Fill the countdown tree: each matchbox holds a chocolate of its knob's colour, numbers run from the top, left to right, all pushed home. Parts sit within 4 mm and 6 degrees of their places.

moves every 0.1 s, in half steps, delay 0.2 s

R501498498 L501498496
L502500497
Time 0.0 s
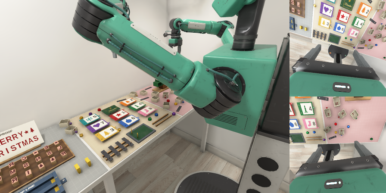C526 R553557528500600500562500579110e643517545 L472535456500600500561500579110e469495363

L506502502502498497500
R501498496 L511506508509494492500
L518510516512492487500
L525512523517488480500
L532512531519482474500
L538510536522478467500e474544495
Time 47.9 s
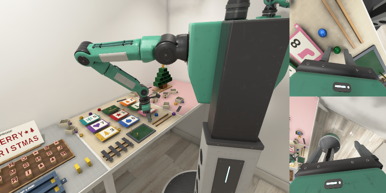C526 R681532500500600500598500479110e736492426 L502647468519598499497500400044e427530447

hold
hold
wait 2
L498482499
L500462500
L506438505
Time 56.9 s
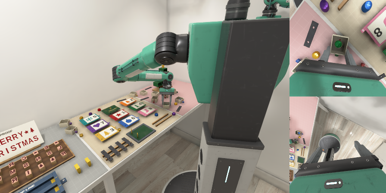C526 R681532500500600500598500479110e736492426 L537643514495597476402500519047e457569486

L505444511500486500500
L505474514500474500500
L505488514500466500500
L507490515500462500500
L507492515500462500500
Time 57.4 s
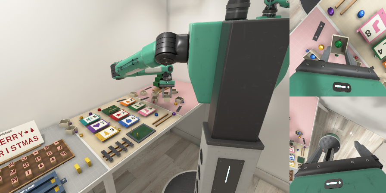C526 R682532500500600500598500479110e736492426 L538630517498597476400500506047e456565487

L508494516500462500500
L507496518500462500500
L507496518501462498500
L507494518503462500500
L507494518502462501500
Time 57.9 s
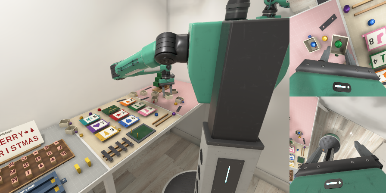C526 R681532500500600500598500479110e736492426 L540628521506597476404500474047e456566486

L507496518500462500500
L507496518500462500500e502498504
L507496518500464500500
L506494519500464500500
L506494519501462498500
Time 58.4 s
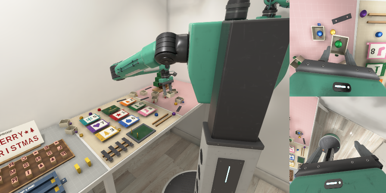C526 R681532500500600500598500479110e736492426 L542627527515597481421500438047e456566486

L507496518501462498500
L507496518500462500500
L507496518502462501500
L507494520502462501500
L507494520500462500500
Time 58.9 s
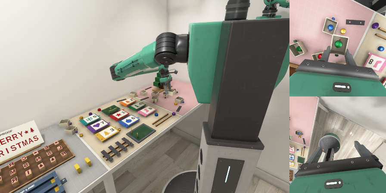C526 R681532500500600500598500479110e736492426 L544626532521597487448500414047e456567486

L506494519500462500500
L506496519501462498500
L506496519501462498500
L506494519500462500500
L504494518502464501500
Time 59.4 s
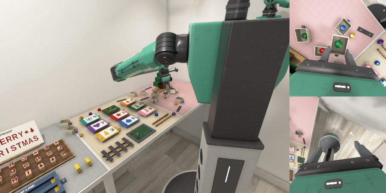C526 R681532500500600500598500479110e736492426 L546626538524597495479500402047e457568486

L504496518502464501500
L504496518500462500500
L505494521500462500500
L505494521500462500500
L506494519501462498500
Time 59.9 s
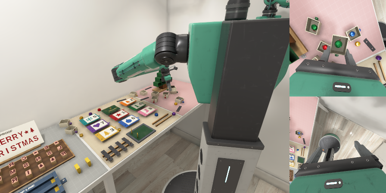C526 R681532500500600500598500479110e736492426 L547625544524597504518500402047e459570486

L504496518503462500500
L504494518502462501500
L504494518500462500500e516504512
L503494520500462500500
L503494520500462500500
